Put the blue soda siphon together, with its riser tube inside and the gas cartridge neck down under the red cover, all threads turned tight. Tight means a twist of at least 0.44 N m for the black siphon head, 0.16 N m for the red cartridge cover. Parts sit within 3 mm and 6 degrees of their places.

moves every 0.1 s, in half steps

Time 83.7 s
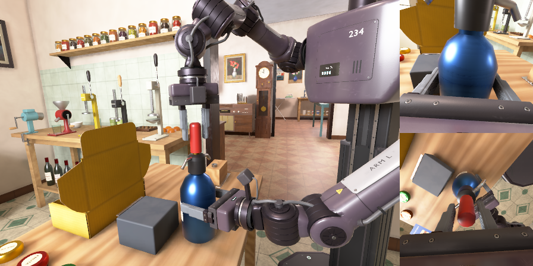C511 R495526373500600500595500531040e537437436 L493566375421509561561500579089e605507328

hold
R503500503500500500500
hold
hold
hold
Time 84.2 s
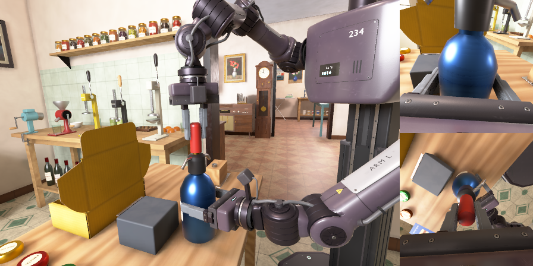C511 R495525373500600500595500531028e538437436 L493566375421509561561500579089e605507329

R503500503500520500500
R503500503500554500500
R503500503500584500500
R503500503498602500500
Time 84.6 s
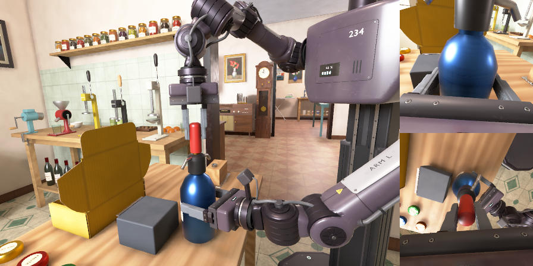C511 R495525373500600500600500504028e536439436 L493566375421509561561500579089e605507329

R503500503498610500500
R503500503500612500500e500516490
R502500502500614500500e504508489
R503500503500614502500e502508491
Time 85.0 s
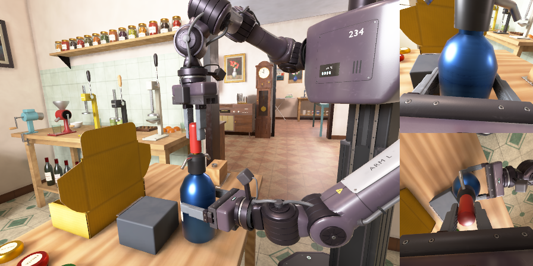C511 R495526373500600500561500421028e535442437 L493566375421509561561500579089e605507328

R503500503500614502500e502508491
R501500504500612500500e504504491
R501500504500612500500e506502489
R503500503500614502500e503506487
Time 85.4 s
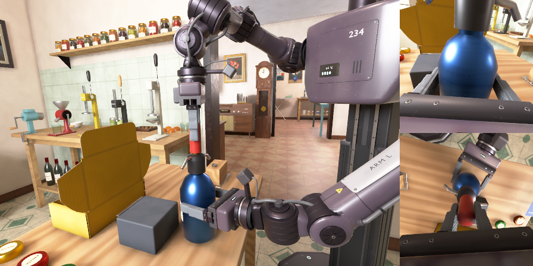C511 R495526373501600500478500402028e535442437 L493566375421509561561500579089e605507328

R503500503500614502500e501510487
R501500504500614500500e502510489
R501500506500614500500e503506487
R503500505500612500500e504502489
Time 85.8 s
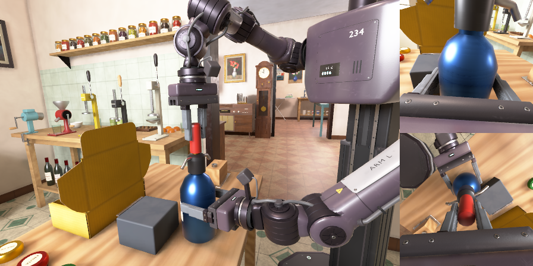C511 R495526373500600500411500454028e535442437 L493566375421509561561500579089e605507328

R503500503500612500500e504504489
R503500503502614500500e505510487
R503500503502614500500e505510487
R503500505500614500500e502508489
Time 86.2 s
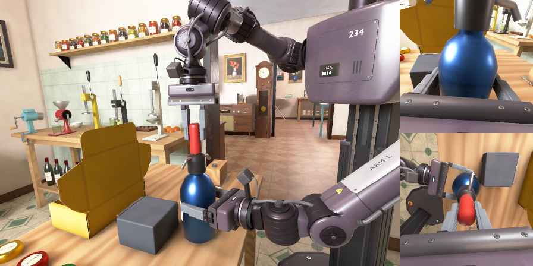C511 R495526373500600500408500538028e535442437 L493566375421509561561500579089e605507328

R503500505500614500500e502508491
R503500505500614500500
R503500503500606500500e502512489
R503500503500596500500
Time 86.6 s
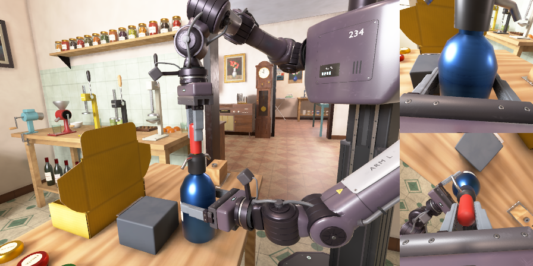C511 R495526373500600500468500595028e534443437 L493566375421509561561500579089e605507328

R505500503500568500512
R503500505500530500500
hold
hold
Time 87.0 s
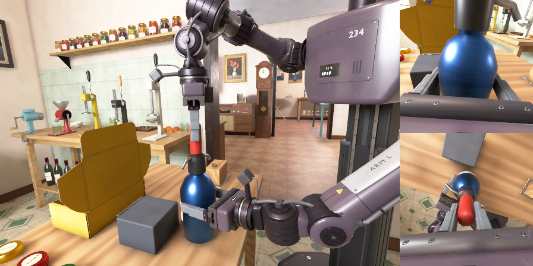C511 R495526373500600500499500600028e534445437 L493566375421509561561500579089e605507328

R503500503500500500500
hold
R505498503500480500500
R505498503500446500500
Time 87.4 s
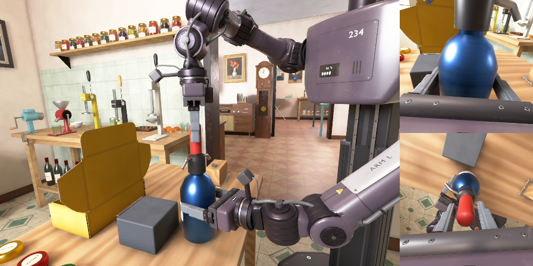C511 R495526373500600500497500600040e534445437 L493566375421509561561500579089e605507328

R503498503500416500500e512482489
R503498503500396500500
R503498503500390500500
R503498503500388500500
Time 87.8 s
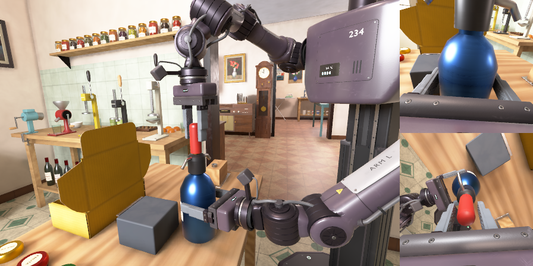C511 R495526373500600500427500568040e536440437 L493566375421509561561500579089e605507328

R503498503500386500500
R503498503500386500500e506500490
R503500503500386500500e500510492
R500500502500388500500e500512492
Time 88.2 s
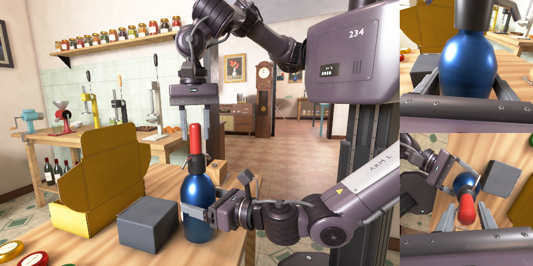C511 R495526373500600500401500487040e537438436 L493566375421509561561500579089e605507328

R503498503500388500500e502508491
R505498503500386500500e503506493
R503498503500386500500e501508494
R503500503500386500500e500510492
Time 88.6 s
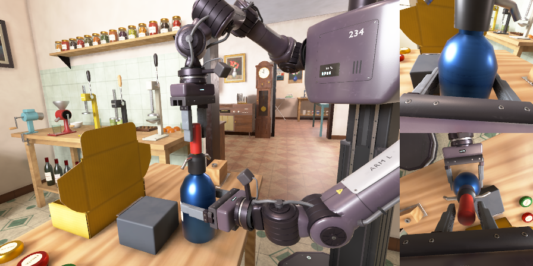C511 R495526373500600500446500416040e537438436 L493566375421509561561500579089e605507328

R503500503500386500500e502508491
R503500503500386500500e503506493
R503498503500388500500e501508494
R503498503500388500500e500510492
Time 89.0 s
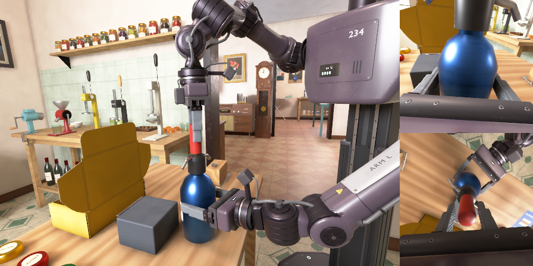C511 R495526373500600500530500405040e537438436 L493566375421509561561500579089e605507328

R502498502500386500500
R502498502500386500500e502508491
R503498503500386500500e499512494
R503500505500386500500e501506494
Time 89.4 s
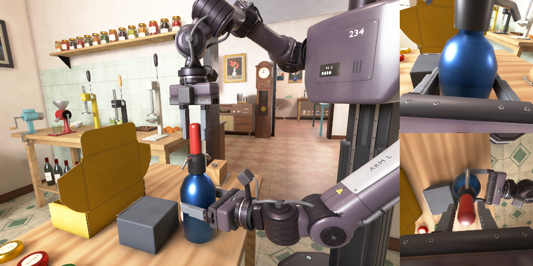C511 R495526373500600500592500462040e537438436 L493566375421509561561500579089e605507329

R503498503500392500500e503506493
R503498503500406500500
R503500503500432500460e504504491
R503498503500470500500
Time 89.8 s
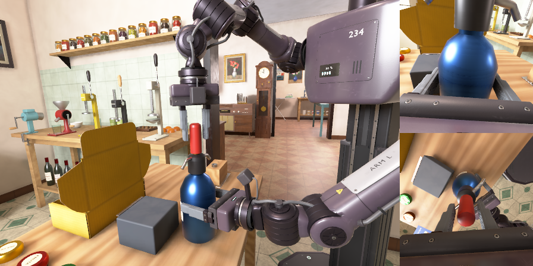C511 R495526373500600500595500531040e537437436 L493566375421509561561500579089e605507328

hold
R502498502500500500500
hold
hold
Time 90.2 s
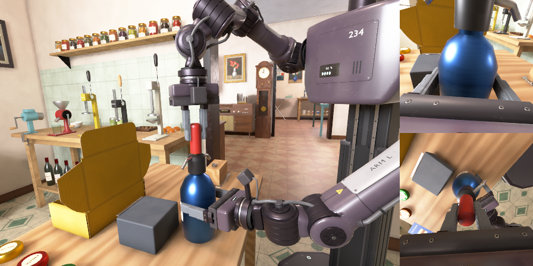C511 R495526373500600500594500533028e537437436 L493566375421509561561500579089e605507328

hold
hold
hold
hold
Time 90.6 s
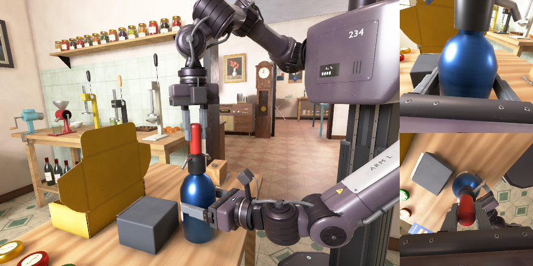C511 R495526373500600500594500533027e537437436 L493566375421509561561500579089e605507328

R503498503498536500500
R503500503498576500500
R501500504500598500500
R503500503500608500500
